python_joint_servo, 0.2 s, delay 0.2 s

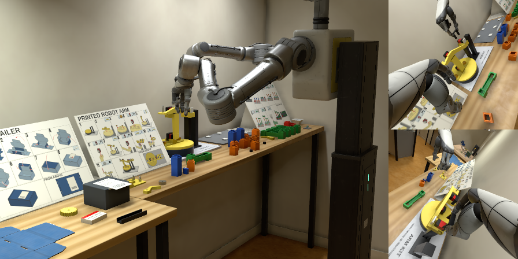R joints 77 26 -60 74 97 -66 -32, 706 61 274, -1 -1 -100, 3 100 -1, 17, tips 15 27 134, 16 72 135, 7 48 68, -11 47 61. L joints 16 62 -12 134 61 -76 19, 532 315 252, 0 0 -100, -84 54 0, 58, tips 13 -13 134, 26 -88 135, 7 -88 135, -11 -43 71. Torso joints 816. Base. Camera -759 2057 604, 57 -80 -20, -82 -58 0
right.servo_j([1.351, 0.458, -1.045, 1.285, 1.689, -1.153, -0.551])
right.gripper.move(0.017)
right.move_thumb(0.015, 0.027, 0.134)
right.move_index(0.016, 0.072, 0.135)
right.move_middle(0.007, 0.048, 0.068)
right.move_ring(-0.011, 0.047, 0.061)
left.servo_j([0.278, 1.077, -0.217, 2.333, 1.058, -1.327, 0.326])
left.gripper.move(0.058)
left.move_thumb(0.013, -0.013, 0.134)
left.move_index(0.026, -0.088, 0.135)
left.move_middle(0.007, -0.088, 0.135)
left.move_ring(-0.011, -0.043, 0.071)
torso.move(0.816)
base.move(0.000, 0.000, 0.000)

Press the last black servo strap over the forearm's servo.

right.servo_j([1.335, 0.443, -1.050, 1.267, 1.675, -1.136, -0.570])
right.gripper.move(0.002)
right.move_thumb(0.016, 0.049, 0.128)
right.move_index(0.020, 0.051, 0.129)
left.servo_j([0.276, 1.077, -0.216, 2.332, 1.060, -1.325, 0.324])
